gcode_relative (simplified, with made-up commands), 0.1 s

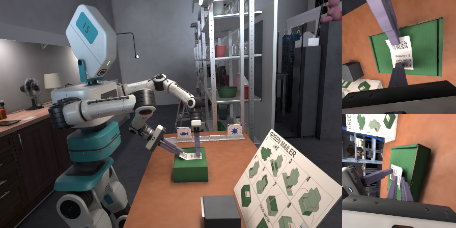R 457 32 101, 82 0 -57, -57 0 -82, 12. L 548 24 91, 1 -34 -94, -1 94 -34, 0. Base. Camera 550 -1011 552, -11 97 -23, 99 10 -8

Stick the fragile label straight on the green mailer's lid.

T1 G91 G1 X-0.8 Y0.0 Z0.3 A0.0 B0.0 C0.0 S18.2
T2 G91 G1 X0.0 Y0.0 Z0.0 A0.0 B0.0 C0.0 S0.2
